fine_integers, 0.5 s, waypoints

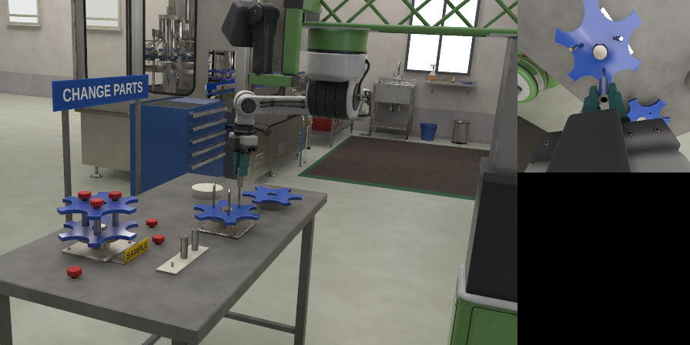R 680 -306 189, 2 4 -100, 86 -50 0, 19. Base. Camera 60 1253 604, 33 -91 -24, -94 -35 5
68021,-30623,18906,-27044,-15520,-558,1941,0,0,0

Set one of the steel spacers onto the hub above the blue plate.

67963,-30632,13098,-27042,-15521,-559,0,-1,-2,-1
